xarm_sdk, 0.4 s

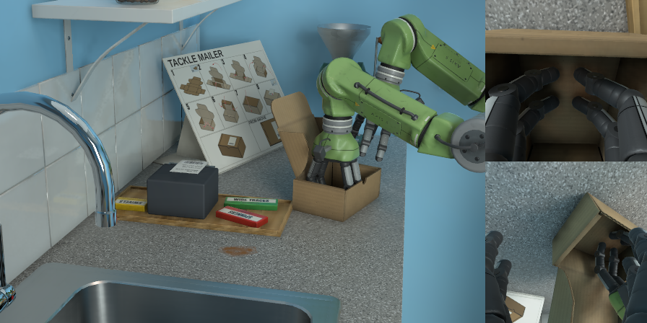R 455 -45 103, 22 18 -96, -40 91 8, 126, tips 19 -76 146, 18 75 146, -18 75 146, -18 -75 146. L 485 88 19, 1 0 -100, 99 -17 1, 15, tips 19 15 147, 18 -15 147, -18 -15 147, -18 15 147. Base. Camera 121 1423 532, 37 -88 -30, -92 -40 1
right.set_servo_cartesian([454.9, -45.1, 103.5, 175.1, 15.7, -157.9])
right.set_gripper_position(850)
right.move_thumb(18.7, -75.9, 145.9)
right.move_index(18.4, 75.5, 145.8)
right.move_middle(-18.4, 75.4, 145.7)
right.move_ring(-18.4, -75.1, 146.0)
left.set_servo_cartesian([485.3, 88.0, 18.5, 179.7, 0.0, 80.1])
left.set_gripper_position(98)
left.move_thumb(19.1, 15.3, 146.8)
left.move_index(18.4, -15.3, 147.2)
left.move_middle(-18.4, -15.4, 147.0)
left.move_ring(-18.4, 15.3, 147.1)
base.move(0.0, 0.0, 0.0)

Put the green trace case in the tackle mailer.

right.set_servo_cartesian([451.8, -61.0, 101.1, 180.4, 18.3, -134.6])
right.move_thumb(18.7, -76.2, 146.0)
right.move_index(18.4, 75.8, 146.1)
right.move_middle(-18.4, 75.7, 145.6)
right.move_ring(-18.4, -75.5, 145.9)
left.set_servo_cartesian([473.8, 90.7, 79.9, 171.5, 2.8, 82.9])
left.set_gripper_position(203)
left.move_thumb(18.4, 25.6, 146.8)
left.move_index(18.4, -25.7, 146.8)
left.move_middle(-18.4, -25.6, 146.4)
left.move_ring(-18.4, 25.3, 146.9)
